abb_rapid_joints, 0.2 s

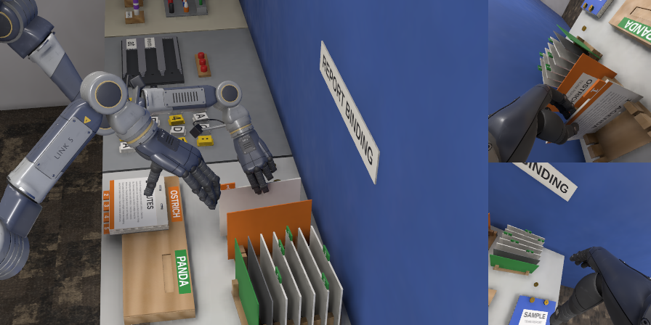R joints 43 72 -57 101 49 -97 39, 539 -203 1318, 0 0 -100, 100 0 0, 96, tips 15 -12 123, 21 106 124, 4 106 125, -13 107 122, -28 104 102. L joints -3 43 38 48 16 -72 -109, 637 235 1012, 32 12 -94, -35 94 0, 11, tips 15 -34 124, 24 -60 126, 6 -60 125, -10 -40 66, -21 -39 60. Torso joints 834. Base. Camera 779 -1235 2135, -10 81 -58, 99 12 0
T_ROB_R: MoveAbsJ [42.9,72.2,-57.1,101.4,48.9,-97.3,38.7], vmax, fine, tool0;
T_ROB_R: g_MoveTo 96.0;
T_ROB_R: Set_thumb [14.9,-12.0,123.1];
T_ROB_R: Set_index [21.1,105.6,124.2];
T_ROB_R: Set_middle [3.9,106.3,125.3];
T_ROB_R: Set_ring [-12.6,106.7,121.6];
T_ROB_R: Set_little [-28.2,104.4,102.2];
T_ROB_L: MoveAbsJ [-2.7,42.7,37.9,47.9,15.8,-72.2,-109.3], vmax, fine, tool0;
T_ROB_L: g_MoveTo 11.4;
T_ROB_L: Set_thumb [15.3,-33.6,124.3];
T_ROB_L: Set_index [23.7,-59.6,125.6];
T_ROB_L: Set_middle [6.3,-60.4,125.3];
T_ROB_L: Set_ring [-9.8,-39.8,66.1];
T_ROB_L: Set_little [-21.5,-38.8,59.6];
Set_torso [834.5];
Set_base [0.0,0.0,0.0];

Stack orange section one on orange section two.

T_ROB_L: g_MoveTo 1.2;
T_ROB_L: Set_thumb [15.3,-38.6,124.3];
T_ROB_L: Set_index [23.7,-53.6,125.6];
T_ROB_L: Set_middle [6.3,-55.4,125.3];
T_ROB_L: Set_ring [-9.8,-39.7,66.1];
T_ROB_L: Set_little [-20.9,-38.9,59.0];
